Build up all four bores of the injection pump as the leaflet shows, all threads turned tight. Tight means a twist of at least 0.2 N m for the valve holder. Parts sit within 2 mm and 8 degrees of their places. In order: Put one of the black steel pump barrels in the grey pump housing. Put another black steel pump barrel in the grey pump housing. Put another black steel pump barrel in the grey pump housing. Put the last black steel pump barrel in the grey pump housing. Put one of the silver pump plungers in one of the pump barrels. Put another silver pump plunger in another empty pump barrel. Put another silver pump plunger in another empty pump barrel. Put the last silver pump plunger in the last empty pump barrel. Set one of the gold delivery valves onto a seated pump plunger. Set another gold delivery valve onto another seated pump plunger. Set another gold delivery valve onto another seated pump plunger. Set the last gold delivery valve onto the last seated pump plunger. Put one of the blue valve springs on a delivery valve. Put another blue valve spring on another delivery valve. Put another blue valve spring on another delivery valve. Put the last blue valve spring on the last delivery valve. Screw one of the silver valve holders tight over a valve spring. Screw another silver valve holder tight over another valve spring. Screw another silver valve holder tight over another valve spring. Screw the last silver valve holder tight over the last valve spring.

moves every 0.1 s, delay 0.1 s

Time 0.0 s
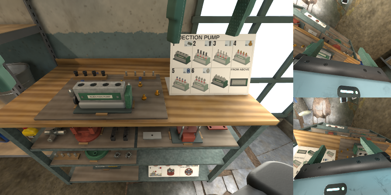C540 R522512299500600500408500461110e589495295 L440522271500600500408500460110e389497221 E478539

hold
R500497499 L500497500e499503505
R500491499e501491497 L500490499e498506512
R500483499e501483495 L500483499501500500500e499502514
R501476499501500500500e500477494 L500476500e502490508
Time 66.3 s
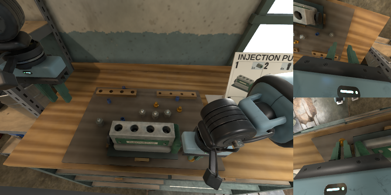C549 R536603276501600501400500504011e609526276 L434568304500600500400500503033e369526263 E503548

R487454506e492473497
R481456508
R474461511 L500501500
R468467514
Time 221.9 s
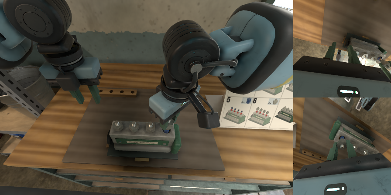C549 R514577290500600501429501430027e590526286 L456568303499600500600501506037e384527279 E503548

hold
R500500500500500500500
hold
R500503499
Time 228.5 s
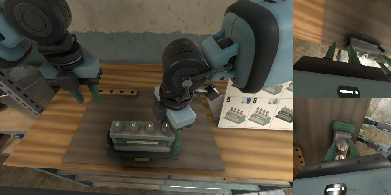C549 R514584291500600501545500411038e585503279 L455568303499600500600501505037e384527279 E503548

R500499499500445500500
R500499499500444500500
R500500500500444500500e504511504
R500500500500444500500
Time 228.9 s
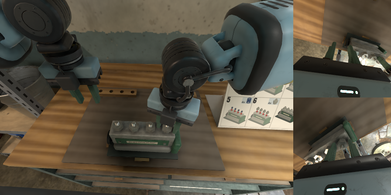C549 R514583290501600501596499473038e587509281 L455568303499600500600501505037e384527279 E503548

R500500500500444500500
R501501500500444500500e502510503
R500500500500444501500
R500500499500445501500
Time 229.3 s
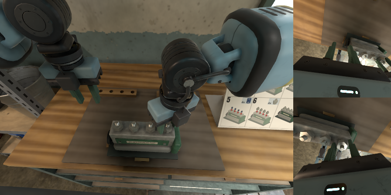C549 R514583290500600501578499562038e589515283 L455568303499600500600501505037e384527279 E503548

R500500500500445500500
R500500500500444500500e500507502
R500500500500444500500
R500500500500444500500
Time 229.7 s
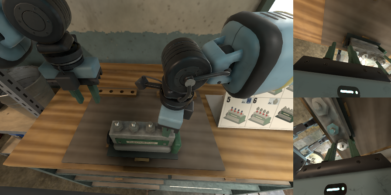C549 R514583290501600500517499599038e589518284 L455568303499600500600501505037e384527279 E503548

R500500500500444500500
R500500500500444500500e500507502
R500500500500445500500
R500500500500444500500
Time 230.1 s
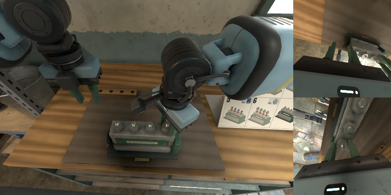C549 R514583290501600501439500579038e590523285 L455568303499600501600501505037e384527279 E503548

R500501500500444500500e501508502
R500500500500444500500
R500500500500445500500
R500500500500445500500e501506501
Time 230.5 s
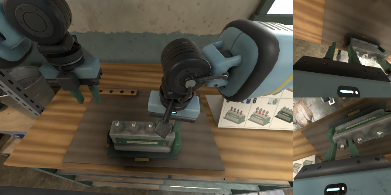C549 R514584290501600501400501507038e590526286 L455568303499600500600501505037e384527279 E503548

R500500500500445500500
R500500500500446500500
R500500500500452500500e500505501
R500500500500471500500
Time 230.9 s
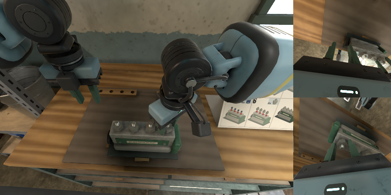C549 R514584290501600501426501433038e590530287 L455568303499600500600501505037e384527279 E503548

hold
hold
R500500500500500500462
hold
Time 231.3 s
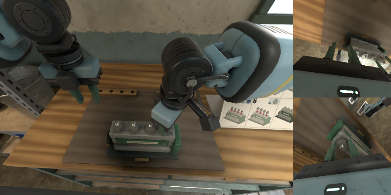C549 R514583290501600501438501422038e590530287 L455568303499600500600501505037e384527279 E503548

hold
hold
R500500500500504500500
R500500500500523500500
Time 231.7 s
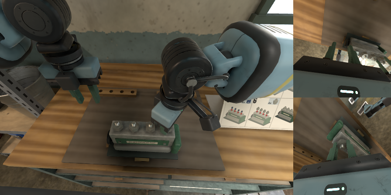C549 R514583290501600501438501422027e590530287 L455568303499600500600501505037e384527279 E503548

R500500500500544500500
R500500500500554500500e499493499
R500500500500556500500
R500501500500556500500e501490498
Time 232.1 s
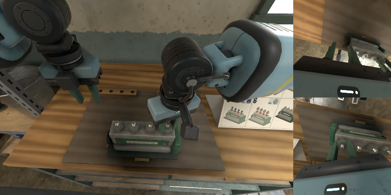C549 R514583290501600501401501485027e590527286 L455568303499600500600501505037e384527279 E503548

R500501500500555500500
R500501500500555500500
R500501500500556500500
R500501500500556500500e500491498
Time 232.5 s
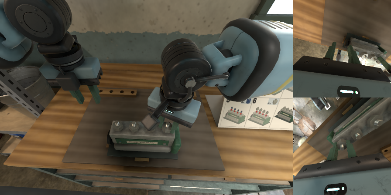C549 R514584290501600501416500555027e590525286 L455568303499600500600501505037e384527279 E503548

R500501500500556500500
R500501500500556500500
R500501500500556500500e499491498
R500501500500556500500
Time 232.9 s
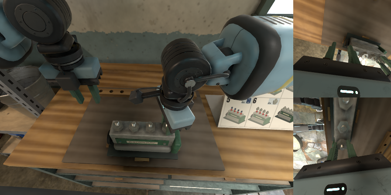C549 R514584290501600501485499599027e590522285 L455568303499600500600501505037e384527279 E503548

R500501500500556500500
R500501500500556500500e499489497
R500501500500556500500
R500501500500556500500
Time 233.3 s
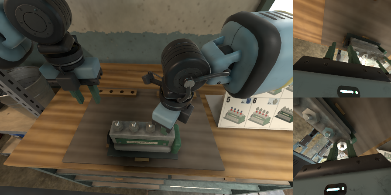C549 R514584290501600501563499578027e589517284 L455568303499600500600501505037e384527279 E503548

R500501500500556500500
R500501500500556500500e497487496
R500501500500556500500
R500501500500556500500
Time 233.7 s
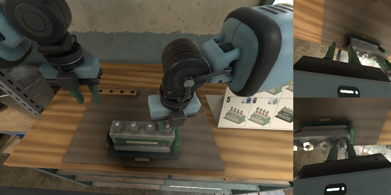C549 R514584290501600501600499505027e588513283 L455568303499600500600501505037e384527279 E503548

R500501500500556500500
R500501500500556500500e496486495
R500501500500555500500
R500501500500555500500
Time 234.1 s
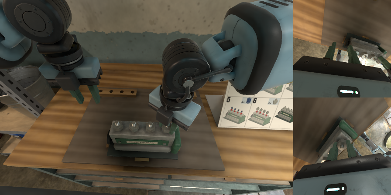C549 R514583290500600501563500423027e586506280 L455568303499600500600501505037e384527279 E503548

R500501500500552500511
R500501500500532500500
R500501500500511500500
R500500501500502500500
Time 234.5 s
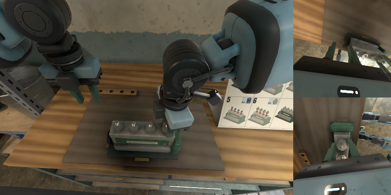C549 R514584290500600501519501402038e585503279 L455568303499600500600501505037e384527279 E503548

hold
R500500500
hold
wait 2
R500500500500477500500
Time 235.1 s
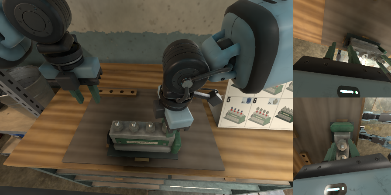C549 R514584290500600501519501402038e585503279 L455568303499600500600501505037e384527279 E503548

R500500500500453500500e504510504
R500500500500444500500
R500500500500445500500
R500500500500444500500
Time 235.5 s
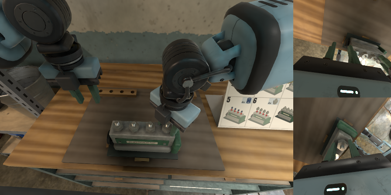C549 R514584290501600501574500433038e586506280 L455568303499600500600501505037e384527279 E503548

R500500500500444500500e504511504
R500500500500444500500
R500500499500444501500
R500500500500444501500e503512503
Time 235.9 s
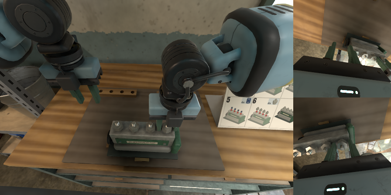C549 R514584290501600501599499511038e588512283 L455568303499600500600501505037e384527279 E503548

R500500500500445500500
R500500500500445500500
R500500500500444500500e501507502
R500500500500444500500
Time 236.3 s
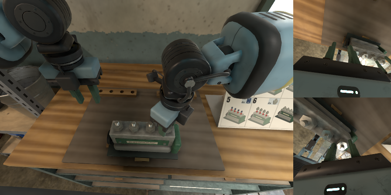C549 R514584290500600500559499581038e589518284 L455568303499600500600501505037e384527279 E503548

R500500500500444500500
R500500500500445500500
R500500500500445500500e501508502
R500500500500444500500
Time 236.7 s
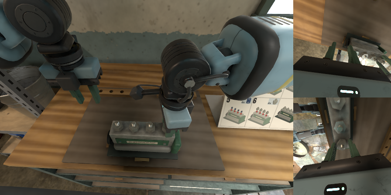C549 R514584290501600501480500598038e590522285 L455568303499600500600501505037e384527279 E503548

R500500500500444500500e502506501
R500500500500444500500
R500500500500444500500
R500500500500444500500e501506502
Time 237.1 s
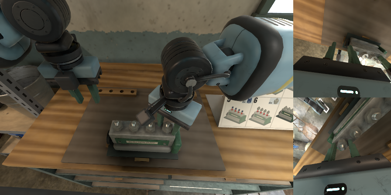C549 R514583290501600501414500551038e590524285 L455567303499600500600501505037e384527279 E503548

R500500500500444500500
R500500500500445500500
R500501500500445500500e501507501
R500500500500449500500
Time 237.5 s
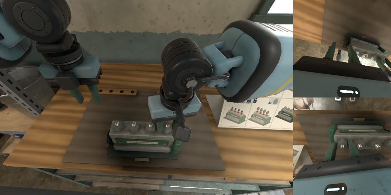C549 R514584290501600501408501461038e590529286 L455568303499600500600501505037e384527279 E503548

R500500500500457500500
R500500500500475500500
R500500500
R500500500500499500500
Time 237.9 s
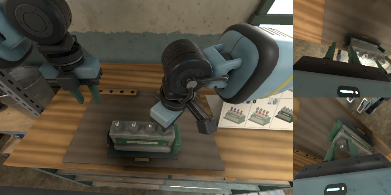C549 R514584290500600501431501428038e591531287 L455568303499600500600501505037e384527279 E503548

R500500500500500500462
R500500500
hold
hold
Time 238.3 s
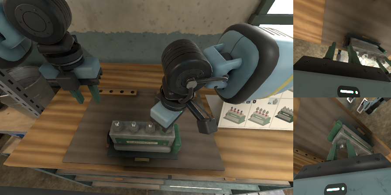C549 R514584290500600501431501427027e591531287 L455568303499600500600501505037e384527279 E503548

R500500500500504500500
R500500500500523500500e500494499
R500500500500544500500
R500500500500554500500
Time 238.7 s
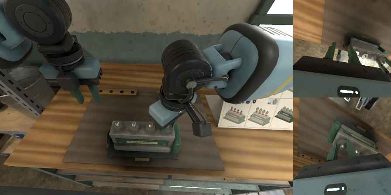C549 R514584290500600501416501445027e591530287 L455568303499600500600501505037e384528279 E503548

R500500500499556500500e500493499
R500500500499556500500
R500500500500556500500
R500500500500556500500e500491498
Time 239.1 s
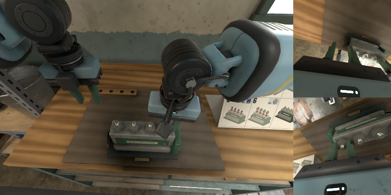C549 R514584290501600501403500525027e590527286 L455568303499600500600501505037e384527279 E503548

R500500500500556500500
R500500500500556500500
R500501500500555500500
R500501500500556500500e500491498
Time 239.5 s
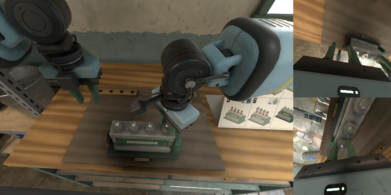C549 R514584290501600501463499593027e590523285 L455568303499600500600501505037e384527279 E503548

R500501500500556500500
R500501500499556500500e499488497
R501501500500556500500
R500501500500556500500
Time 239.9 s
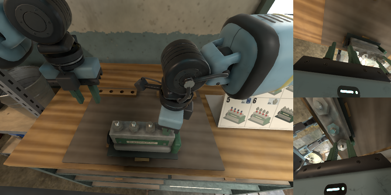C549 R514584291501600501545499589027e589518284 L455568303499600500600501505037e384527279 E503548

R500501500500555500500
R500501499500556500500
R500501499500556500500e498490497
R500501499500556500500
